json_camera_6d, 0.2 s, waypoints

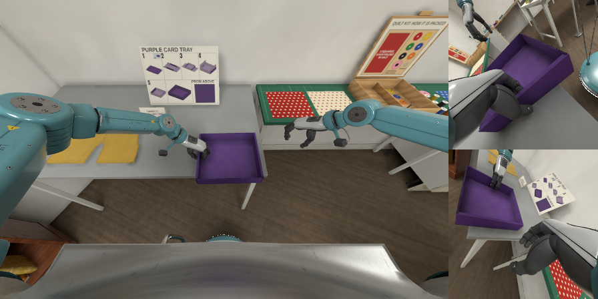R 282 -34 595, 0 57 82, -75 -54 38, 47, tips 15 16 125, 21 78 126, 4 79 126. L -113 36 679, -2 57 82, -100 2 -4, 14, tips 15 -33 124, 21 -61 126, 4 -62 125. Base. Head 0 55. Camera 601, 0 -57 -82
{"right": {"position": [0.282, -0.034, 0.595], "rotation": [-0.656, 0.620, -0.431, -0.755, -0.536, 0.378], "gripper": 0.047, "thumb": [0.015, 0.016, 0.125], "index": [0.021, 0.078, 0.126], "middle": [0.004, 0.079, 0.126]}, "left": {"position": [-0.113, 0.036, 0.679], "rotation": [0.042, 0.820, -0.570, -0.999, 0.022, -0.042], "gripper": 0.014, "thumb": [0.015, -0.033, 0.124], "index": [0.021, -0.061, 0.126], "middle": [0.004, -0.062, 0.125]}, "base": [0.000, 0.000, 0.000], "head": [0.000, 0.961]}

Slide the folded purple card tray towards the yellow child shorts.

{"right": {"position": [0.283, -0.034, 0.595], "rotation": [-0.656, 0.620, -0.431, -0.755, -0.536, 0.378], "gripper": 0.048, "thumb": [0.015, 0.016, 0.125], "index": [0.021, 0.078, 0.126], "middle": [0.004, 0.079, 0.126]}, "left": {"position": [-0.113, 0.037, 0.678], "rotation": [0.034, 0.820, -0.571, -0.999, 0.016, -0.037], "gripper": 0.000, "thumb": [0.015, -0.036, 0.125], "index": [0.021, -0.055, 0.126], "middle": [0.004, -0.058, 0.126]}, "base": [0.000, 0.000, 0.000], "head": [-0.001, 0.961]}
